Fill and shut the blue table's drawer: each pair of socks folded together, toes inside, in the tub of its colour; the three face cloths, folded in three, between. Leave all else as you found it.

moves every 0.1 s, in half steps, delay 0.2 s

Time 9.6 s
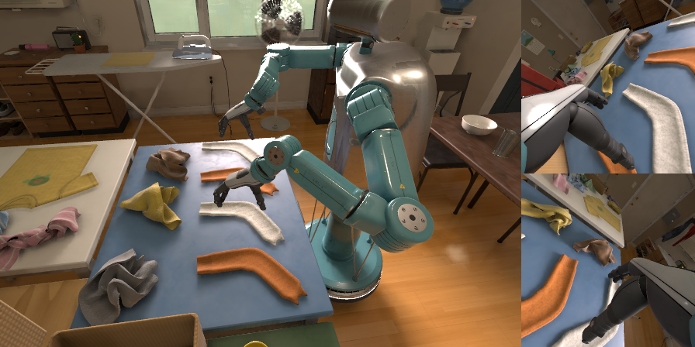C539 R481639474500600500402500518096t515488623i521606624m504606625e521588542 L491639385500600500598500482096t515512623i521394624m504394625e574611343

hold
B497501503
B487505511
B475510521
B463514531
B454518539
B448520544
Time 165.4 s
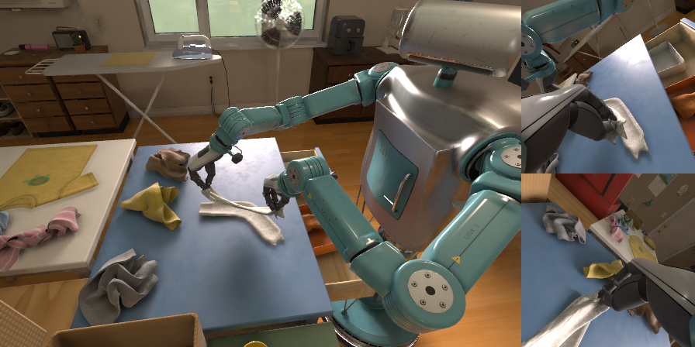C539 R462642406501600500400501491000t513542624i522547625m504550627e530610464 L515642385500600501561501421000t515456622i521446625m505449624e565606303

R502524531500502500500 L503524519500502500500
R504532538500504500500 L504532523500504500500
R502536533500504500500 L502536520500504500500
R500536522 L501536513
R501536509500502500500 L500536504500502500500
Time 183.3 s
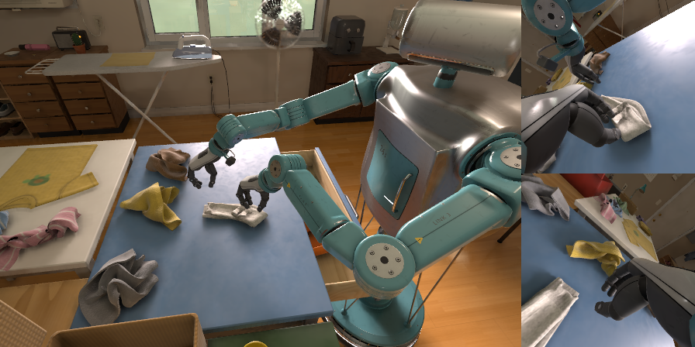C539 R458654421502600500400502500022t515528624i521565625m504566625e533616472 L501650393500600500583500444022t515472624i521434626m504435625e558611317

R511510453 L545496462
R509508461e500496474 L536498469
R509506473e498496484 L525500480
R503504486 L513500490
L504500495
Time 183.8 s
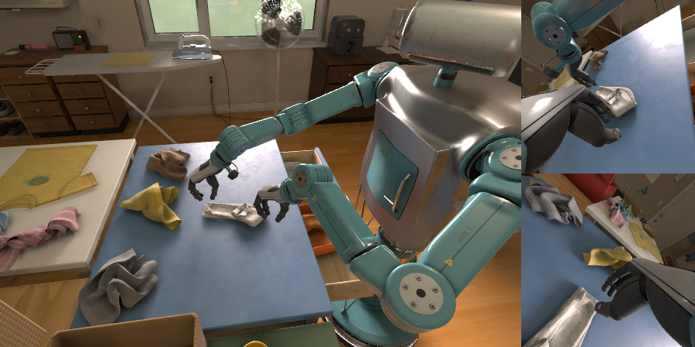C539 R461657409502600501400502500022t515528624i521565625m504566625e533616464 L513649383500600500583500444022t515472624i521434626m504435625e566611304

hold
hold
R500502500 L502500490500502500500
R501504498 L506498474501502503500
R500508496500502500500 L511498451501502503500
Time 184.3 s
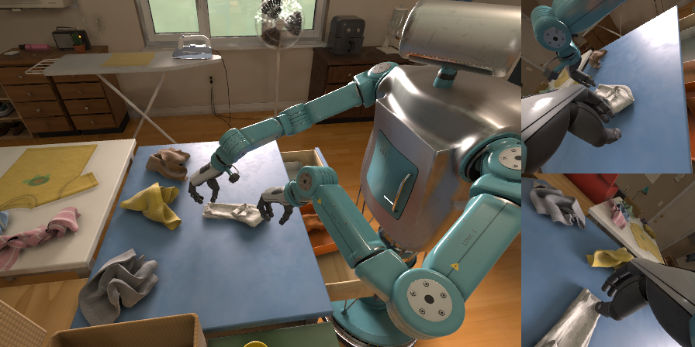C539 R461657408502600500400502500022t515528624i521565625m504566625e533616462 L515649381500600500583500444022t515472624i521434626m504435625e567611303

R500512496 L516498433501504503500
R500514496500502500500 L517496427503506503500
R500512496500504500500 L516496429e559476446
R499512497 L517498431502504501500
R499514497500502500500 L516498435502506501500
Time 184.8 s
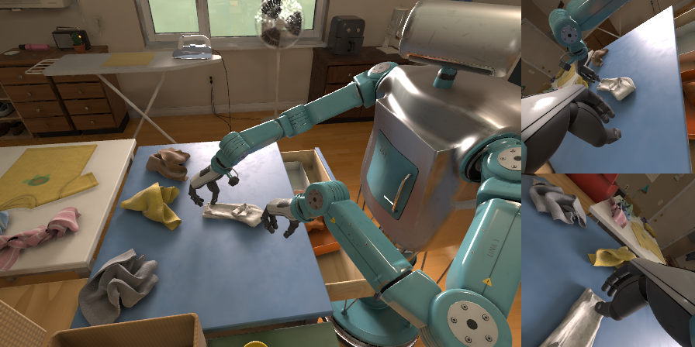C539 R461660407503600500400503501022t515528624i521565625m504566625e533617461 L518648368498600501581503441022t515472624i521434626m504435625e578609292

R501514498500502500500 L515500437503506503500
R501514498 L513500441
R500514500 L514498443501502503500
R500514500 L513500447501504503500
R500516500 L512500449501504503500
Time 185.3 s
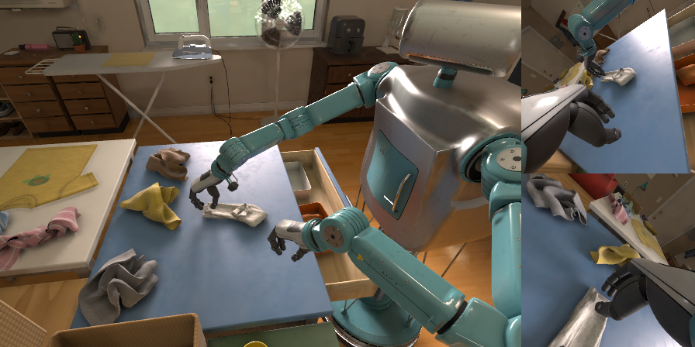C539 R461663406503600500400503504022t515528624i521565625m504566625e534618460 L522648351495600504578506438022t515472624i521434626m504435625e592603281

R500516500 L512500453502504501500
R499512502 L509500467502502501500
R500506500 L504500480
hold
hold
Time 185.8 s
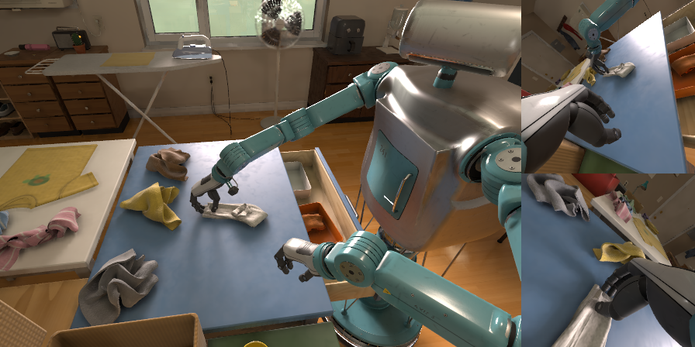C539 R461667406503600500400503504022t515528624i521565625m504566625e535619459 L525648339494600505576508436022t515472624i521434626m504435625e603599277

R499504502
hold
Rt500503500i500499500m500498500 L500500500
Rt500505500i500497500m500496500
Rt500505500m500496500
Rt500505500i500497501m500496501
Rt500505500i500497501m500496501
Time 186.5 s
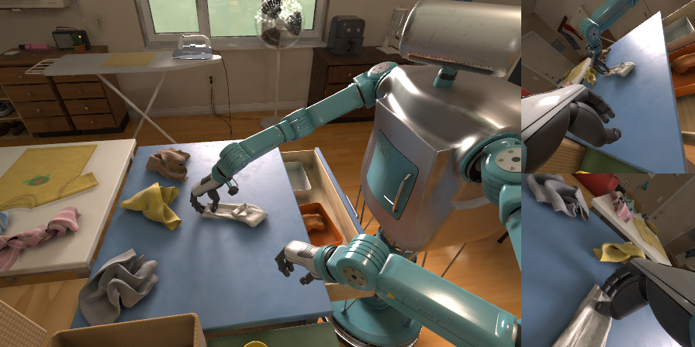C539 R461667406503600500400503504019t515530624i521564625m504564625e535619459 L525648337493600505576508436022t515472624i521434626m504435625e604598277

Rt500505500i500495500m500495500
Rt500506500i500493500m500494500
Rt500506500i500494500m500494500
Rt500507500i500494500m500494500
Rt500508499i500493499m500494499
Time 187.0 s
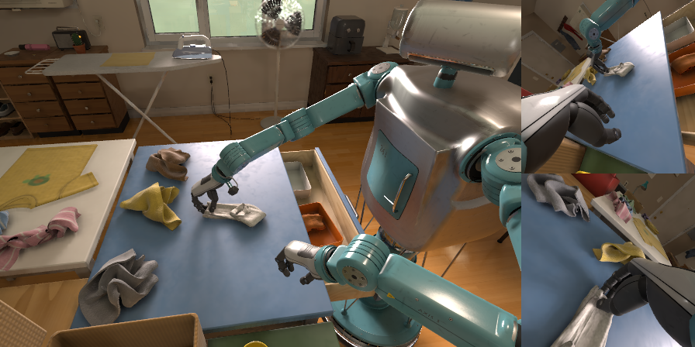C539 R461667406503600500400503503007t515535625i521558626m504557626e535619459 L525648337493600505576508436022t515472624i521434626m504435625e604598277

Rt500504499i500493499m500493499
Rt500506498i500495499m500498499
Rt502521492i498488495m501494496
Rt504536484i497479490m501489493
Rt506544476i497473485m501485492
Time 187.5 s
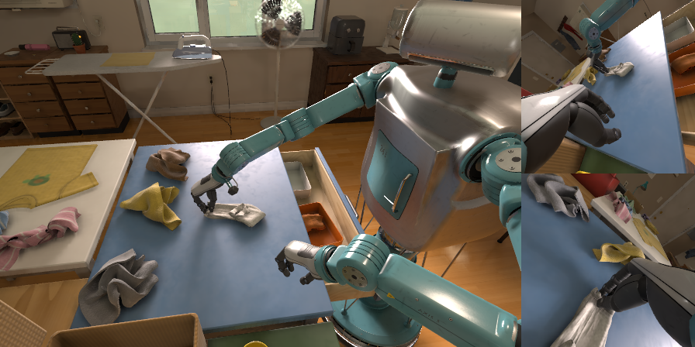C539 R461666406502600500400502503000t515536626i522552626m503551626e535619459 L525648337493600505576508436022t515472624i521434626m504435625e604598277

hold
hold
Rm500487492
hold
hold
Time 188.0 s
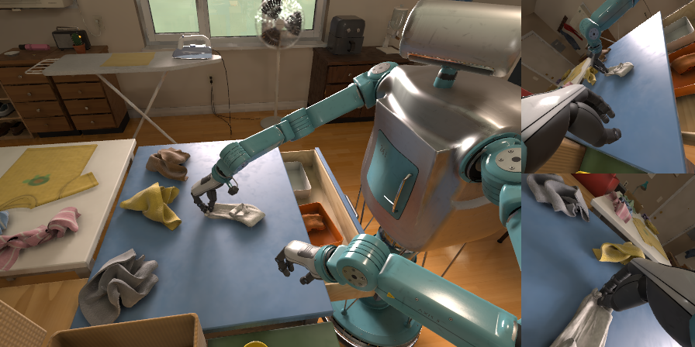C539 R461666406502600500400502504000t516539625i521552626m505550625e535619459 L525648337493600505576508436022t515472624i521434626m504435625e604598277

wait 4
R500502500
R502498501
R504488502
R506478500
R508472501 L500500500
R509472499
R512474498
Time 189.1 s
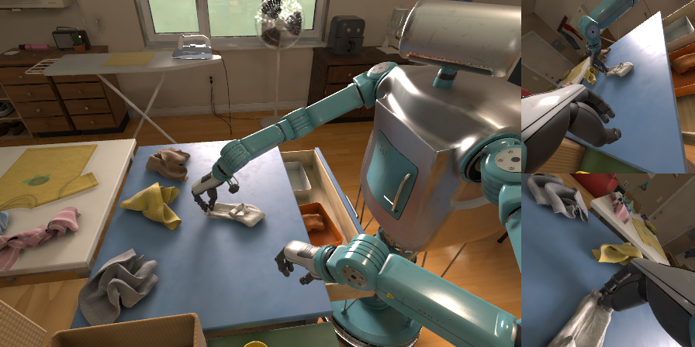C539 R462664406503600500400503504000t515539625i521552626m505549625e534619460 L525648338494600505576508436022t515472624i521434626m504435625e604598277

R513476499
R517478500
R517480500
R513486499
R509490499
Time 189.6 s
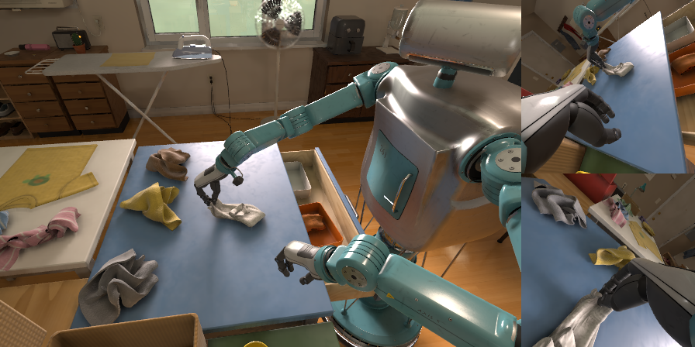C539 R465657406502600500400502504000t515539625i521552626m505549625e534618462 L525648337493600505576508436022t515472624i521434626m504435625e604598277

R504496500
hold
hold
R505496498500502500500
R512490498500506500500
R525484497500510500500
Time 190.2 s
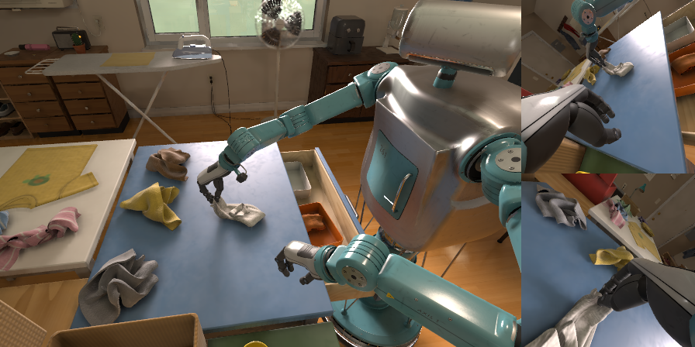C539 R467655406503600500400503504000t515539625i521552626m505549625e534618463 L525648337494600505576508436022t515472624i521434626m504435625e604598277

R535480495500514500500e499500502
R539482494500516500500
R541488495500516500500
R543498494501514498500
R544502492501514498500
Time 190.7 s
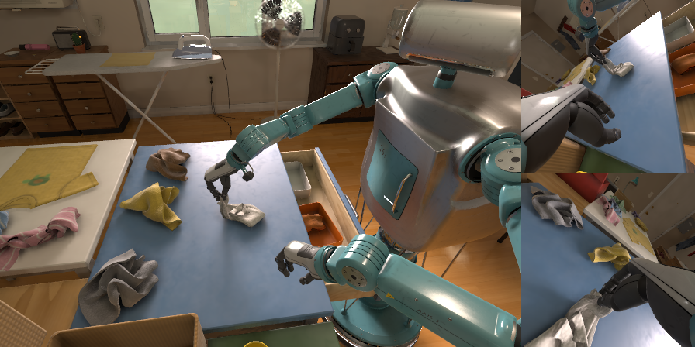C539 R474651405502600500401502514000t515539625i521552626m505549625e534619464 L525648337494600505576508436022t515472624i521434626m504435625e604598277

R545504490500514500500
R545506490500514500500
R542508491500512500500e504504495
R538510492501510498500e498494499
R534512490501510498500e496492500
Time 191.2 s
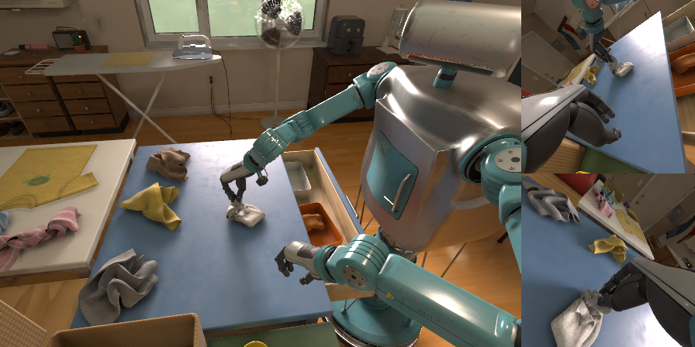C539 R486651403502600499404502527000t515539625i521552626m505549625e537623462 L525648337494600505576508436022t515472624i521434626m504435625e604598277

R534516490501508498500e496494498
R532518489500508500500e496494498
R527518492500508500500e496492498
R523518492500506500500e497496497
R518518492500504500500e500498496
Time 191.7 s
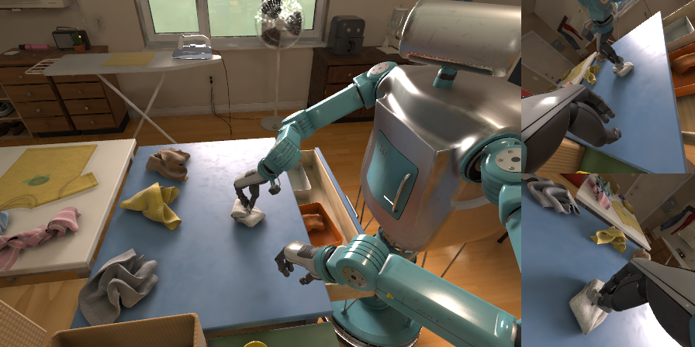C539 R495655400502600499406502535000t515539625i521552626m505549625e536621461 L525648337494600505576508436022t515472624i521434626m504435625e604598277

R516518493e502500496
R511518494e501500498
R508514497
R503508499
R501504498
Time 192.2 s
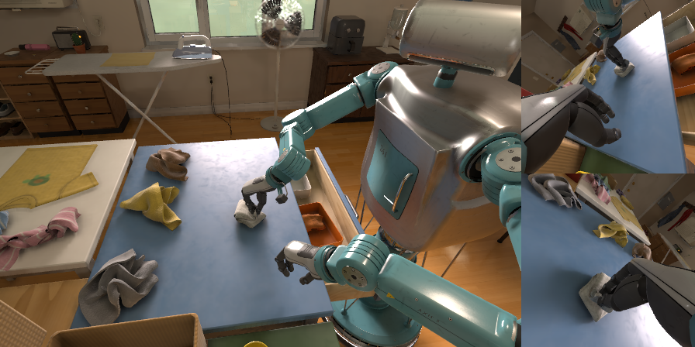C539 R500660398502600499407502538000t515539625i521552626m505549625e536621461 L525648337493600505576508436022t515472624i521434626m504435625e604598277

hold
hold
hold
R502500501t505538479i497476487m500489493
Rt502520490i499491495m500499497
Rt500498498i499506499m499511500
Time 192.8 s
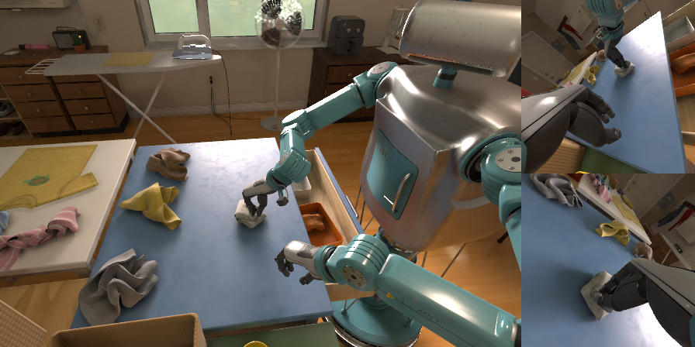C539 R501661398502600499407502538000t515539625i521552626m505549625e536621460 L525648337494600505576508436022t515472624i521434626m504435625e604598277

Rt499490499i499514500m498514500
Rt500487500i499512499m499513501
Rt500490501i500508500m499507501
Rt500497501i500501500m500502501
Rm500499500
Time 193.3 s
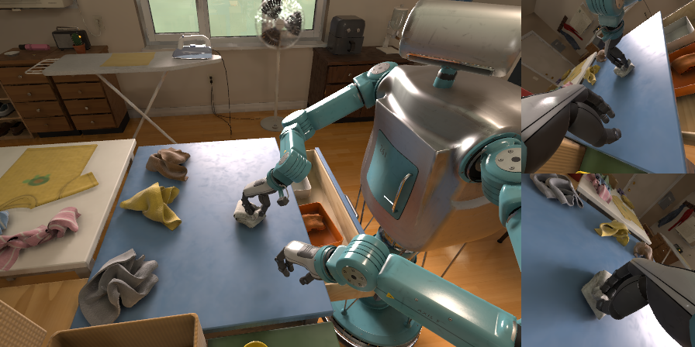C539 R501661398502600499407502538019t515530624i521565625m504564625e536621460 L525648337494600505576508436022t515472624i521434626m504435625e604598277

R503500499
R505500498
R506500496
R506500496e496492498
R505500498e493486501
R504500500e493486501
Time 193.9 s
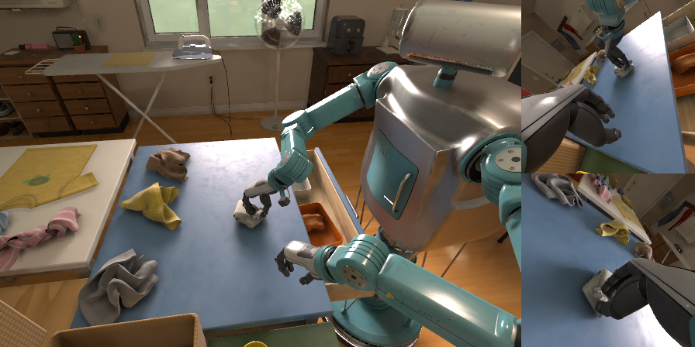C539 R502661397502600499407502538020t515529625i521565625m504564625e536622460 L525648337494600505576508436022t515472624i521434626m504435625e604598277

Re495492502
hold
hold
hold
hold
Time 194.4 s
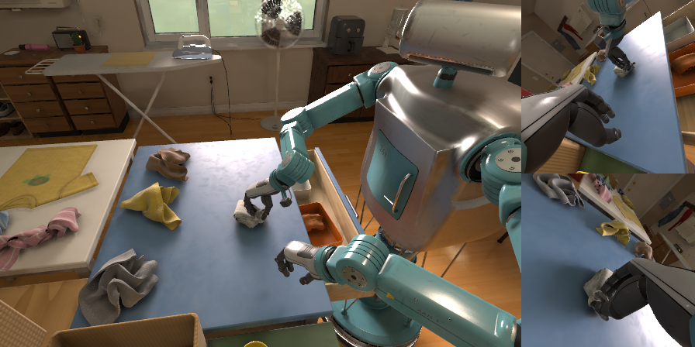C539 R503661397502600499407502538020t515529625i521565625m504564625e535619460 L525648337494600505576508436022t515472624i521434626m504435625e604598277

R508498497
R516496493e495492496
R518494492e493486495
R516492493e493484495
R516488493e494484493
R516484493e492482493
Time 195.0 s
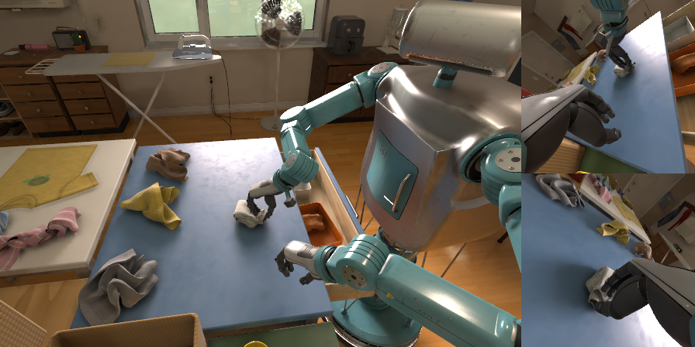C539 R505660396502600499407502538020t515529625i521565625m504564625e534618460 L525648337493600505576508436022t515472624i521434626m504435625e604598277

R513476494e490474494
R510470496e487468495
R508478497e491478496
R503492499
hold
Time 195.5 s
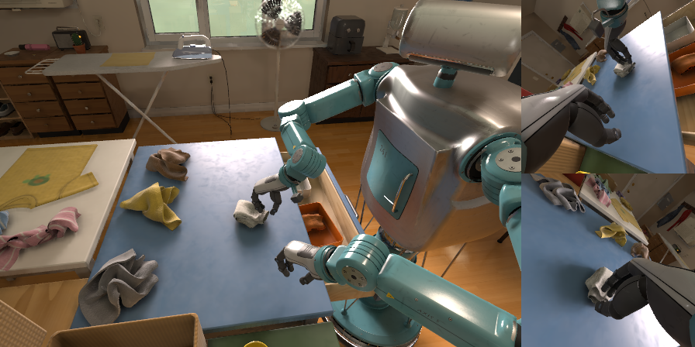C539 R509654395502600499407502538020t515529625i521565625m504564625e532612458 L525648337494600505576508436022t515472624i521434626m504435625e604598277

hold
R497498501500496500500t500495500i500505500m500505500
R497498501500490500500t500489500i500511500m500511500e494482510
R495494502500482500500t500485500i500515500m500516500e488470519
R492492503500474500500t500483500i500517500m500517500
R490492504500470500500t500482500i500517500m500517500
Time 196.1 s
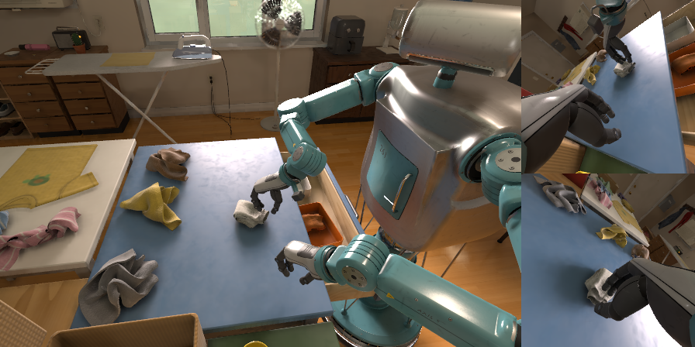C539 R509654395502600499406502535030t515524625i521570625m504569625e530609459 L525648337493600505576508436022t515472624i521434626m504435625e604598277

R490492504499470502500t500482500i500517500m500517500
R491492505499470502500t500482499i500515500m500517500
R491494505499470502500t500487499m500513500
R490496504500468500500i500506499e495484533
R490496504500468500500
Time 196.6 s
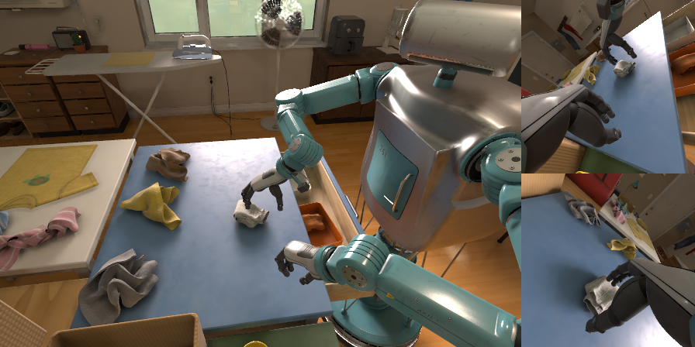C539 R506651396501600500400501509086t515496625i521598626m504597626e529605467 L525648337494600505576508436022t515472624i521434626m504435625e604598277

R491496505499470502500e501498530
R492496503499470502500e503504529
R491498505500470500500
R491500505500470500500
R492500503500470500500
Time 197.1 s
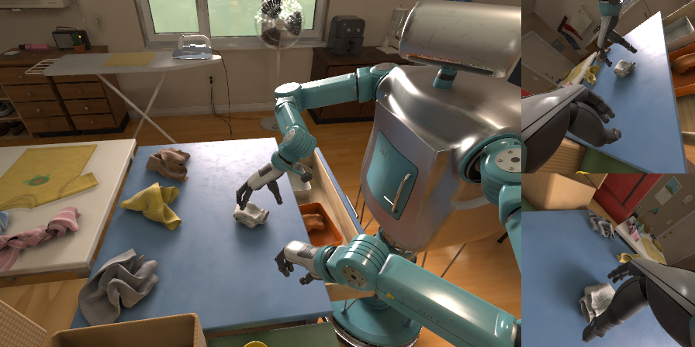C539 R504650397500600500402500480096t515489624i521604625m504604626e528603476 L525648337494600505576508436022t515472624i521434626m504435625e604598277

R490500503500470500500
R490502504500470500500
R491502505500470500500
R491502505500470500500
R492500503498470499500
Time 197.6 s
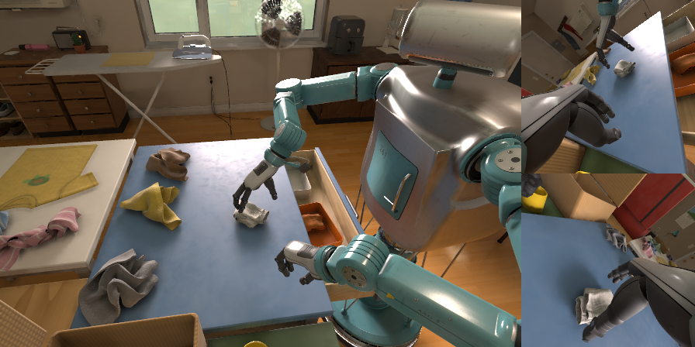C539 R501651398500600501411500454096t515489623i521604625m504604626e529602483 L525648337493600505576508436022t515472624i521434626m504435625e604598277

R492502503498470499500e502488520
R491502505500470500500
R490504504500470500500
R492506503500470500500
R492506503500470500500
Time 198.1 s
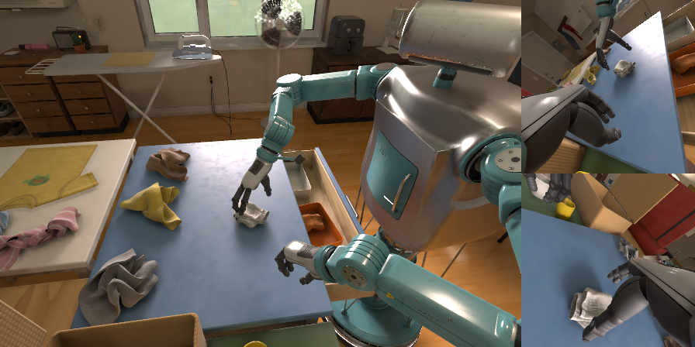C539 R499651399500600500428500431096t515489623i521604625m504604626e530600488 L525648337493600505576508436022t515472624i521434626m504435625e604598277

R492506503500470500500
R491506505500470500500
R492506503500470500500
R495504502500478500500
R497504501500486500500
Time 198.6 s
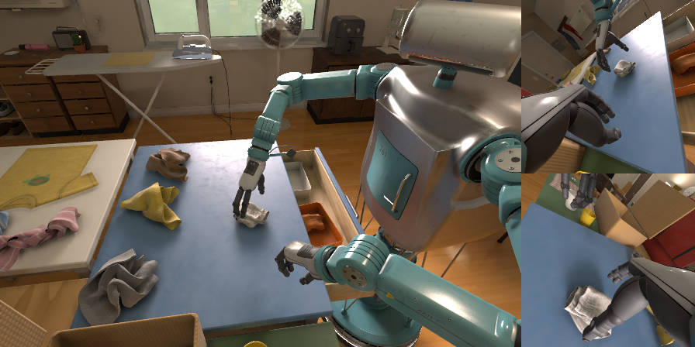C539 R497653400500600500450500414096t515489623i521604625m504604626e530599490 L525648337494600505576508436022t515472624i521434626m504435625e604598277

hold
hold
hold
R499506502t500498500i500502500m500502500
R500512504
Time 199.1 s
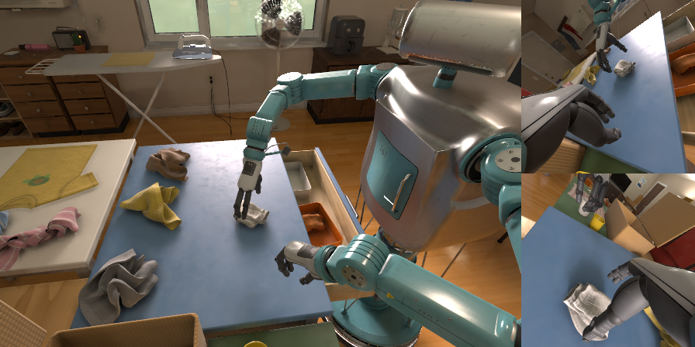C539 R496653400500600500460500408096t515489623i521604625m504604626e530599490 L525648337494600505576508436022t515472624i521434626m504435625e604598277

R500522506
R500528506
R498530504e502508501
R499528502e503506499
R500528500
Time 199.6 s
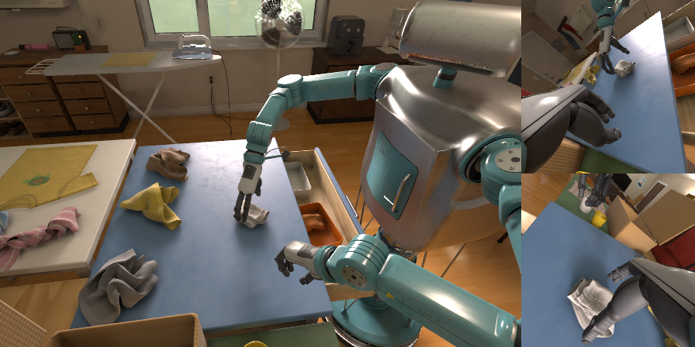C539 R496658402500600500460500408096t515488623i521604625m504606626e531601490 L525648337494600505576508436022t515472624i521434626m504435625e604598277

R500526500
R499524502
R500520500
R500514500
R500506500
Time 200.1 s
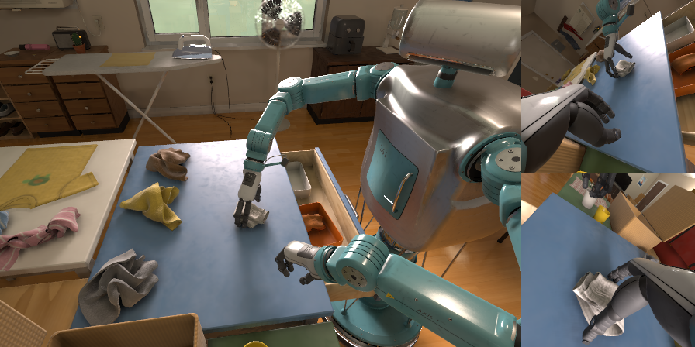C539 R496665402500600500460500408096t515488623i521604625m504606626e532604490 L525648337494600505576508436022t515472624i521434626m504435625e604598277

R500502500
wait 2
Rt500505502i500498501m500497500
Rt500510502i500492501m500492500
Rt500514501i500489500m500489499
Ri500490500m500489500
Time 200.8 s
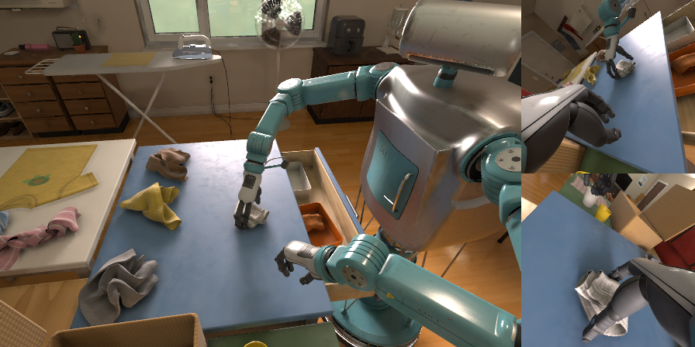C539 R496667402500600500460500408096t515491624i521602625m504604626e532605489 L525648337494600505576508436022t515472624i521434626m504435625e604598277

Rt500509499i500491499m500488500
Rt500510500i500489500m500488500
Rt500512500i500489500m500488500
Rt500505500i500495500m500494500
Rt500503500i500495500m500495500
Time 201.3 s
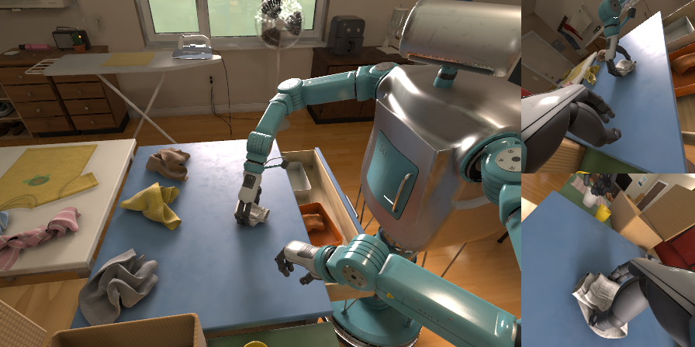C539 R496667402500600500460500408060t515509624i521584626m504585625e532605489 L525648337494600505576508436022t515472624i521434626m504435625e604598277

Rt500503500m500496500
hold
Rt501513499i500491499m500495499
Rt502526495i500483497m500491498
Rt502524494i500483496m500490498
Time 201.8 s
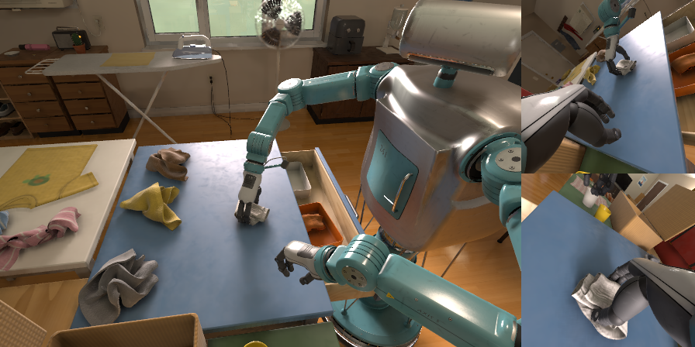C539 R496666402500600500460500408047t515515624i521577626m504578625e532605489 L525648337494600505576508436022t515472624i521434626m504435625e604598277

Rt501512497i500491498
Rt500500501i500498500m500496500
Rt499495502i500501501m500498501
Rt499495502i500501501
Rt500496501
Rt500497501i500500501
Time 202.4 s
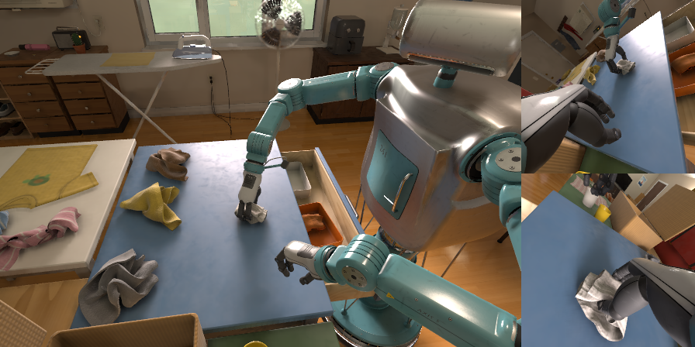C539 R496666402500600500460500408015t516534622i521562623m504567624e532605489 L525648337494600505576508436022t515472624i521434626m504435625e604598277

Rt500497501i500501501
Rt500497501
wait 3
Rt500499500
R500498500
R500496500
R500488500
R500480500
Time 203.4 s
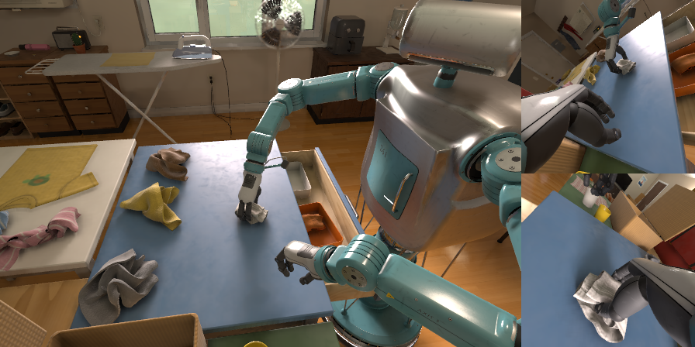C539 R496666402500600500460500408023t515527624i521564625m504566624e532605489 L525648337494600505576508436022t515472624i521434626m504435625e604598277

R500474500i500501500
R500472500
R500472500
R500472500
R500476500
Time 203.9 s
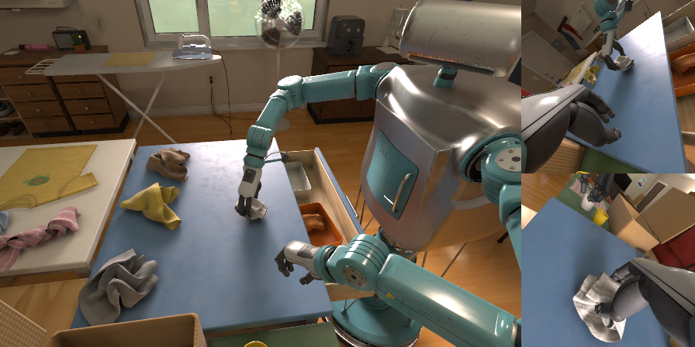C539 R496660402500600500460500408023t515527624i521565625m504566624e532603490 L525648337494600505576508436022t515472624i521434626m504435625e604598277

R500484500
R500490500
hold
hold
hold
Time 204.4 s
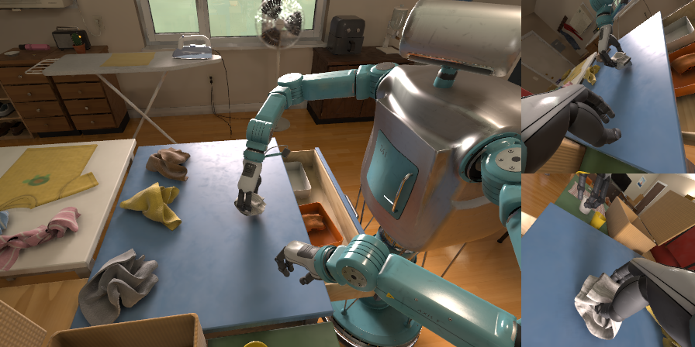C539 R496656402500600500460500408023t515527624i521565625m504566624e531600491 L525648337494600505576508436022t515472624i521434626m504435625e604598277

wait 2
B499498500
B495491500
R500500500 B489479500
B482466500
B476457501
B474453501
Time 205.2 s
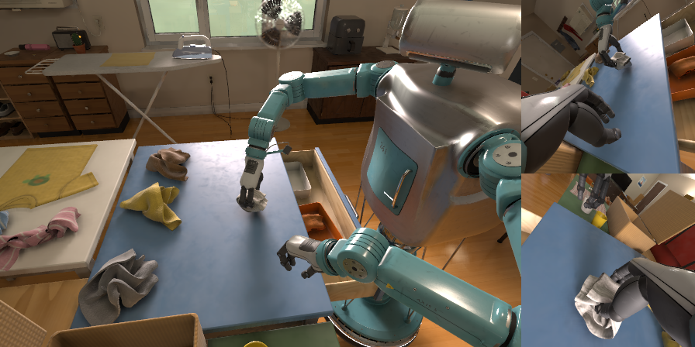C539 R498656408500600501460501408023t515527624i521565625m504566624e533600495 L527648344494600506576509436022t515472624i521434626m504435625e606598281

B475454501
B478460501
B483470500
B490482500
hold
